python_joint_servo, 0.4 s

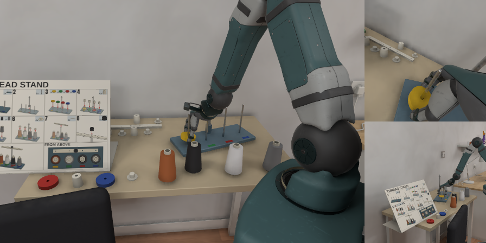R joints 27 27 131 -18 28, 511 -195 840, 23 20 -95, 66 -75 0, 51, tips 14 12 125, 24 77 125, 6 77 125. Torso joints 580. Base. Camera 22 497 1309, 54 -72 -44, -79 -61 3
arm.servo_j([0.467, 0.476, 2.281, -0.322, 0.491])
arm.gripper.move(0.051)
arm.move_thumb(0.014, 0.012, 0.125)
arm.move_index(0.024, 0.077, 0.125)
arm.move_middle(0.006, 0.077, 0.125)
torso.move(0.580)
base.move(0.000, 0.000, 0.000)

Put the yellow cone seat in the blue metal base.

arm.servo_j([0.467, 0.558, 2.269, -0.392, 0.491])
arm.gripper.move(0.036)
arm.move_thumb(0.014, 0.020, 0.124)
arm.move_index(0.023, 0.073, 0.125)
arm.move_middle(0.006, 0.071, 0.124)
